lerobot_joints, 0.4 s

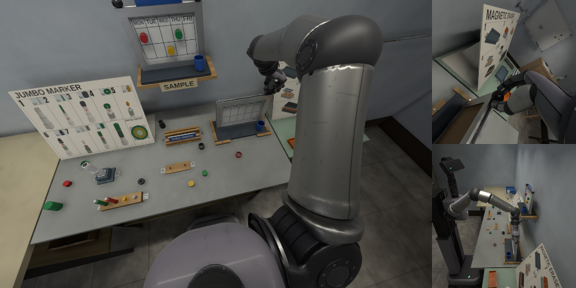R joints 135 11 -2 74 -49 -65 106, 562 -341 1008, 1 0 -100, -4 -100 0, 21, tips 12 21 105, 20 54 105, 5 55 105, -8 36 47. Torso joints 752. Base. Head -12 59. Camera 118 -14 1410, 50 -11 -86, -20 -98 0
{"j1.pos": 135.4, "j2.pos": 11.1, "j3.pos": -1.7, "j4.pos": 73.7, "j5.pos": -49.3, "j6.pos": -65.2, "j7.pos": 106.4, "grip.pos": 26, "thumb_x.pos": 12.1, "thumb_y.pos": 20.8, "thumb_z.pos": 104.8, "index_x.pos": 20.2, "index_y.pos": 54.5, "index_z.pos": 104.8, "middle_x.pos": 5.5, "middle_y.pos": 55.1, "middle_z.pos": 105.1, "ring_x.pos": -8.2, "ring_y.pos": 35.5, "ring_z.pos": 47.3, "t1.pos": 752.4, "forward.pos": 0.0, "left.pos": 0.0, "turn_left.pos": 0.0, "pan.pos": -11.8, "tilt.pos": 58.9}

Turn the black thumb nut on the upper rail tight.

{"j1.pos": 144.4, "j2.pos": 16.4, "j3.pos": -1.8, "j4.pos": 88.1, "j5.pos": -62.0, "j6.pos": -46.0, "j7.pos": 92.0, "grip.pos": 36, "thumb_x.pos": 12.6, "thumb_y.pos": 18.5, "thumb_z.pos": 103.7, "index_x.pos": 20.2, "index_y.pos": 59.5, "index_z.pos": 104.8, "middle_x.pos": 5.6, "middle_y.pos": 61.3, "middle_z.pos": 105.0, "ring_x.pos": -8.2, "ring_y.pos": 34.8, "ring_z.pos": 48.0, "t1.pos": 752.5, "forward.pos": 0.0, "left.pos": 0.1, "turn_left.pos": 0.0, "pan.pos": -11.8, "tilt.pos": 58.9}
